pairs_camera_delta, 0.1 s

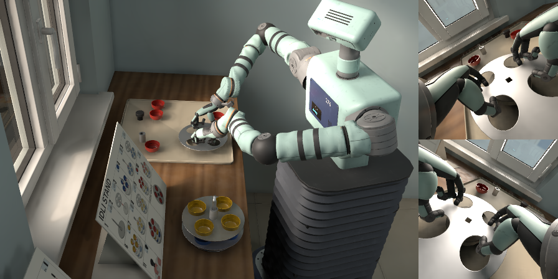R -26 -34 1826, -6 96 26, -100 -5 -5, 18, tips 13 17 91, 14 58 92, 5 37 57. L -25 16 1756, -7 56 82, 100 5 5, 18, tips 14 -17 90, 14 -58 92, 5 -36 55. Base. Camera 1070, 5 -81 -58

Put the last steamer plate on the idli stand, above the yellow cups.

R: position x=+1 y=-7 z=-6 grip=-2 thumb thumb_x=+0 thumb_y=+1 thumb_z=-1 index index_x=+0 index_y=-3 index_z=-1 middle middle_x=+0 middle_y=+0 middle_z=+0 | L: position x=+0 y=-8 z=-5 rotation rx=-0.1 ry=+0.0 rz=+0.0 grip=-3 thumb thumb_x=+0 thumb_y=-1 thumb_z=-1 index index_x=+1 index_y=+4 index_z=-2 middle middle_x=+0 middle_y=+0 middle_z=+1 | base forward=+0 left=+0 turn_left=+0.0
